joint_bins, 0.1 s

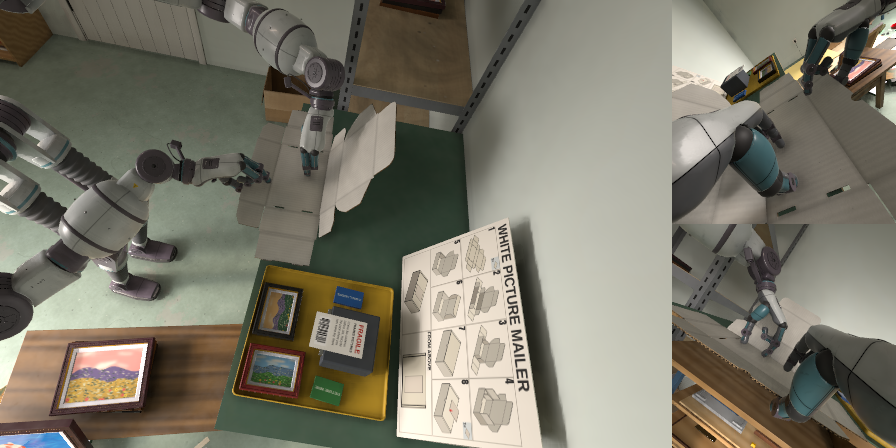R joints 33 29 -48 126 -30 -55 57, 613 11 875, 62 15 -77, 75 16 64, 33, tips 22 21 153, 21 95 154, 9 54 93. L joints 81 41 -64 86 94 -66 -51, 745 124 873, 0 0 -100, -9 100 0, 31, tips 22 -22 153, 22 -93 155, 9 -54 93. Torso joints 480. Base. Camera 818 -557 1692, 4 51 -86, 98 13 12

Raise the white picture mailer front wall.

132 126 128 131 131 118 125 66 128 128 128 128 128 128 128 128 128 128 128 128 128 128 128 128 72 128 128 128 128 128 128 128 128 128 128 128 128 128
